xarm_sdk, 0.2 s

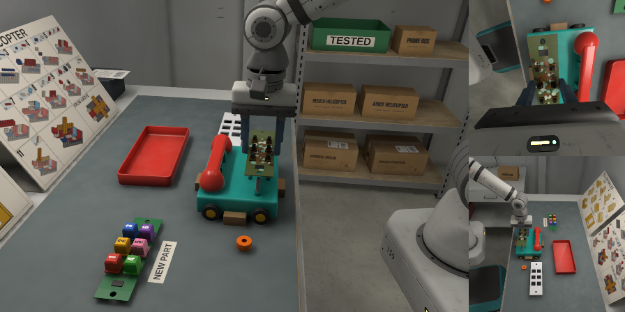R 426 -139 112, 0 0 -100, 98 -20 0, 49. Camera 547 510 464, -9 -86 -49, -100 10 2
arm.set_servo_cartesian([426.4, -139.1, 111.6, -179.8, -0.2, 78.6])
arm.set_gripper_position(379)

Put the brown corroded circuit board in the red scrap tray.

arm.set_servo_cartesian([426.8, -139.1, 112.6, -179.9, -0.2, 78.5])
arm.set_gripper_position(334)
